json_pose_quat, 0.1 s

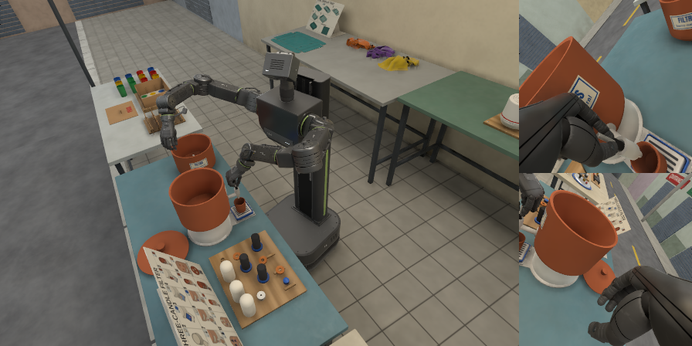R 519 -298 1036, 0 -1 -100, 70 71 -1, 23, tips 13 22 105, 18 57 105, 3 57 105, -10 57 103, -23 59 92. L 429 15 911, 0 1 -100, -82 58 0, 0, tips 12 -32 104, 13 -47 106, 6 -36 59, -8 -35 53, -18 -33 48. Base. Camera 951 893 1858, -45 -60 -66, -73 68 -11
{"right": {"position": [0.519, -0.298, 1.036], "rotation": [0.000, 0.381, 0.925, -0.003], "gripper": 0.023, "thumb": [0.013, 0.022, 0.105], "index": [0.018, 0.057, 0.105], "middle": [0.003, 0.057, 0.105], "ring": [-0.010, 0.057, 0.103], "little": [-0.023, 0.059, 0.092]}, "left": {"position": [0.429, 0.015, 0.911], "rotation": [0.003, -0.459, 0.888, 0.002], "gripper": 0.000, "thumb": [0.012, -0.032, 0.104], "index": [0.013, -0.047, 0.106], "middle": [0.006, -0.036, 0.059], "ring": [-0.008, -0.035, 0.053], "little": [-0.018, -0.033, 0.048]}, "base": [0.000, 0.000, 0.000]}

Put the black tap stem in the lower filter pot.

{"right": {"position": [0.519, -0.298, 1.035], "thumb": [0.013, 0.021, 0.104]}, "left": {"position": [0.429, 0.015, 0.909], "thumb": [0.013, -0.034, 0.103], "index": [0.014, -0.043, 0.104], "middle": [0.006, -0.036, 0.060], "little": [-0.018, -0.034, 0.047]}}
